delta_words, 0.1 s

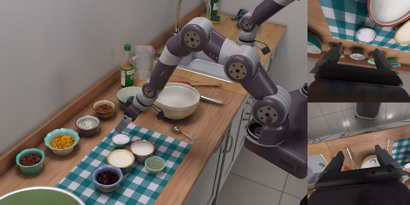R 391 734 1364, 1 100 0, -46 0 -89, 94. L -70 877 1187, -44 87 22, -44 0 -90, 94. Camera 981, 2 55 84, 100 -5 0

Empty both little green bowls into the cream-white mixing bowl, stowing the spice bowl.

R right 0 L left 3 down 12 near 24 ccw 2
